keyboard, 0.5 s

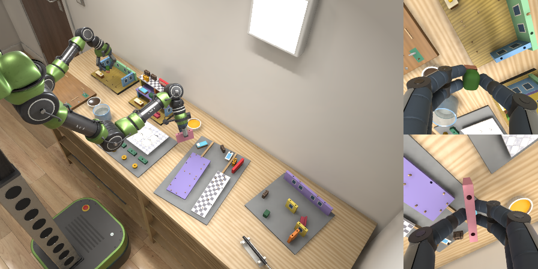R -75 1239 1058, 9 99 8, -31 -4 95, 6, tips 0 -12 144, 12 11 146, -12 11 146. L -529 1215 1528, 0 100 0, 97 0 26, 16, tips 0 18 145, 12 -15 146, -12 -17 146. Base. Camera 2233, 1 76 65, 100 -1 0

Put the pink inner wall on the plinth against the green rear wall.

R> x6 L> x15 thumb 0 -1 -1 index 0 -1 1 middle 0 -1 1 B 1 20 0.0
